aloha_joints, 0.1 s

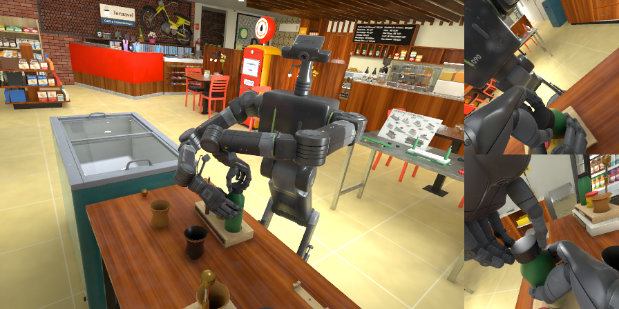R joints 40 39 -57 91 118 -63 -11, 345 -45 142, -70 50 -51, 58 82 1, 58, tips 15 12 124, 21 84 126, 3 87 125, -13 85 122, -28 81 109. L joints 89 -3 -95 70 120 -109 -127, 349 -42 219, -2 1 -100, 91 -42 -2, 42, tips 15 -17 124, 21 -73 125, 4 -75 125, -13 -67 122, -27 -69 110. Torso joints 369. Base. Camera 1091 396 703, -78 -50 -38, -57 81 10
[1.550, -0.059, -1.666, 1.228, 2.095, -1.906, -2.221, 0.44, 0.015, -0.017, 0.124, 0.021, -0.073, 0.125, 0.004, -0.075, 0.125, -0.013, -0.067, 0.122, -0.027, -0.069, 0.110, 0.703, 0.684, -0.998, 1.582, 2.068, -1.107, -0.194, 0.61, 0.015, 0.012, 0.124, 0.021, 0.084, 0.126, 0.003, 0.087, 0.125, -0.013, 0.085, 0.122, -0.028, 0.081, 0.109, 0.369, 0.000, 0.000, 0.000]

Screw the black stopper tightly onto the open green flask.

[1.554, -0.102, -1.677, 1.211, 2.041, -1.973, -2.357, 0.28, 0.015, -0.041, 0.119, 0.020, -0.058, 0.122, 0.005, -0.064, 0.122, -0.013, -0.066, 0.122, -0.027, -0.068, 0.110, 0.705, 0.683, -1.000, 1.582, 2.067, -1.108, -0.192, 0.45, 0.016, 0.048, 0.116, 0.021, 0.064, 0.123, 0.004, 0.074, 0.123, -0.012, 0.080, 0.121, -0.028, 0.081, 0.109, 0.369, 0.000, 0.000, 0.000]
